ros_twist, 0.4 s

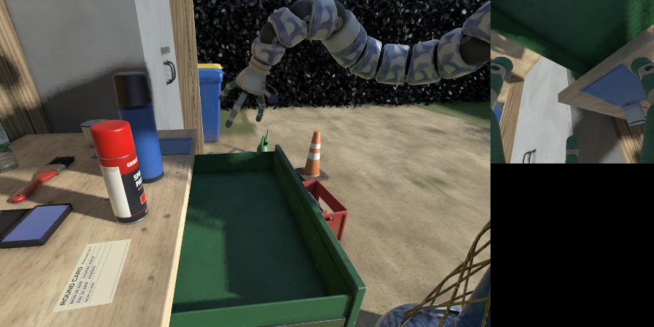R 753 -424 1025, 38 -28 -88, 92 22 32, 142, tips 0 -80 147, 68 40 147, -68 39 147. Camera 816 344 1236, -10 -89 -45, -99 11 0

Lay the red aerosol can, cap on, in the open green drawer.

twist: {linear: {x: 0.060, y: 0.115, z: -0.001}, angular: {x: 0.32, y: -0.43, z: -0.48}}
gripper: {position: 0.141}
thumb: {thumb_x: 0.000, thumb_y: 0.003, thumb_z: 0.001}
index: {index_x: 0.000, index_y: 0.000, index_z: -0.002}
middle: {middle_x: 0.000, middle_y: 0.000, middle_z: -0.002}
